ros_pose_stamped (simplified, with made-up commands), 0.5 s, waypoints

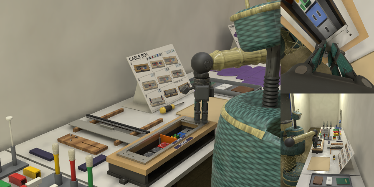R 484 -162 94, 0 -1 -100, 77 -64 0, 18. Base. Camera -621 964 698, 77 -57 -30, -60 -80 -2
pose: {position: {x: 0.4841, y: -0.1623, z: 0.0942}, orientation: {x: 0.905, y: 0.425, z: -0.003, w: 0.002}}
gripper: {position: 0.0176}
base: {forward: 0.0000, left: 0.0000, turn_left: 0.000}

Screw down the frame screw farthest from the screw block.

pose: {position: {x: 0.4868, y: -0.1655, z: 0.0953}, orientation: {x: 0.973, y: 0.232, z: -0.007, w: 0.000}}
gripper: {position: 0.0005}
base: {forward: 0.0001, left: 0.0000, turn_left: 0.000}
